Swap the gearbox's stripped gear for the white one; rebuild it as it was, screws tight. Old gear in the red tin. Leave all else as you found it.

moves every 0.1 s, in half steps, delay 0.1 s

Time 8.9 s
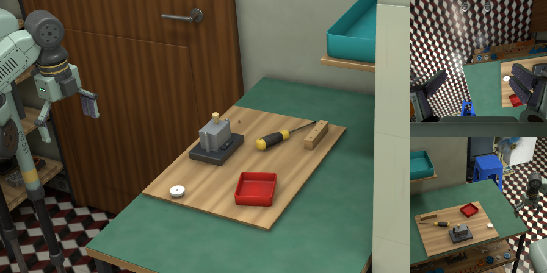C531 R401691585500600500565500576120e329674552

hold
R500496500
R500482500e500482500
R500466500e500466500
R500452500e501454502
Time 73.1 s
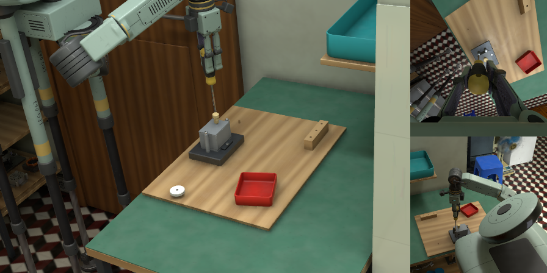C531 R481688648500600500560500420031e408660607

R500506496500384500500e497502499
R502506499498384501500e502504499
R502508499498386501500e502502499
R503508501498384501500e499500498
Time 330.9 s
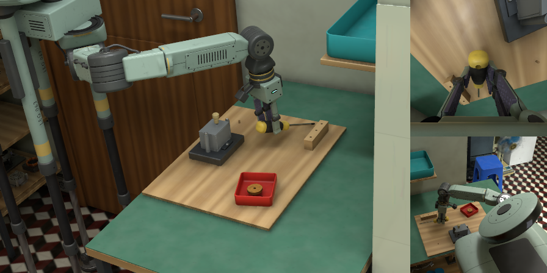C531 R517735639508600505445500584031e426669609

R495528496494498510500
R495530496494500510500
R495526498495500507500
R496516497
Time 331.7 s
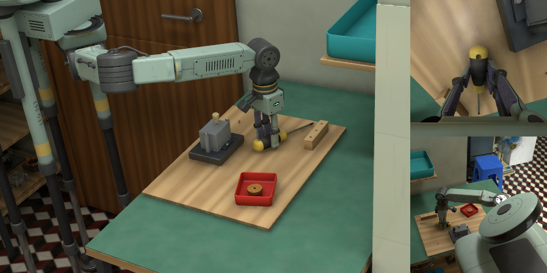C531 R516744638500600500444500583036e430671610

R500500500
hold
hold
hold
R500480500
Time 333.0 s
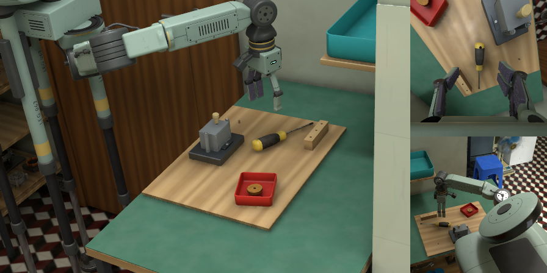C531 R515712638500600500445500583080e428659614

R500452500
R502476499
hold
hold
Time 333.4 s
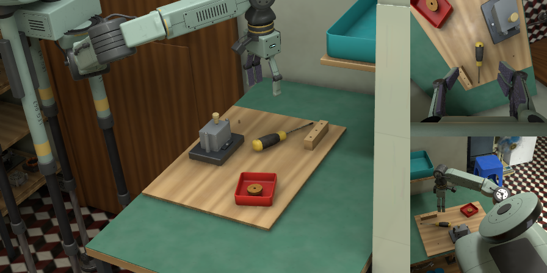C531 R516703638500600500445500583080e429654617

hold
hold
hold
hold
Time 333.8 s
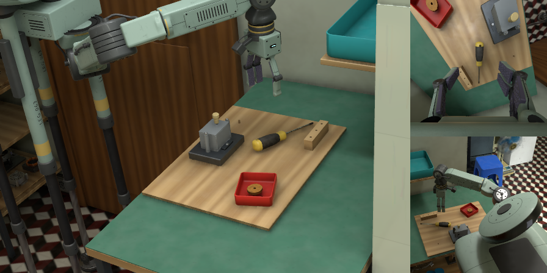C531 R516704638500600500445500583080e429654617

hold
hold
hold
hold
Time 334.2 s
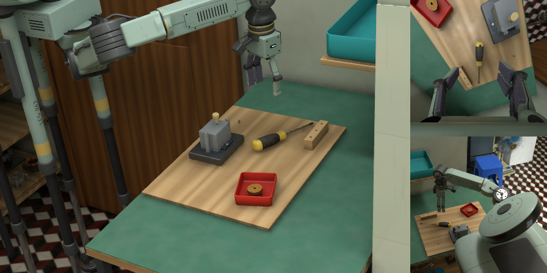C531 R516704638500600500445500583080e429654617

done
